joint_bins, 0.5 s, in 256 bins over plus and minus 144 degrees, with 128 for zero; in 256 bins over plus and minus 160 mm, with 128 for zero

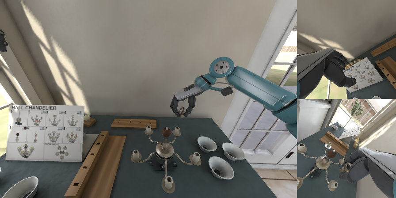R joints 100 56 -64 97 107 -81 -25, 520 -228 287, 0 -1 -100, 38 93 -1, 16, tips 15 29 124, 21 59 125, 4 61 124. L joints 151 42 -93 63 96 -99 22, 539 329 549, 0 0 -100, -100 0 0, 50, tips 15 -14 125, 21 -79 125, 4 -80 126. Torso joints 224. Base. Head -11 27. Camera 193 -17 546, 87 -17 -46, -19 -98 0

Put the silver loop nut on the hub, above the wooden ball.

128 117 129 125 136 120 112 5 128 128 128 128 128 128 128 128 128 128 128 128 128 128 128 128 134 128 128 128 128 128 128 128 128 128 129 128 128 128 128 128
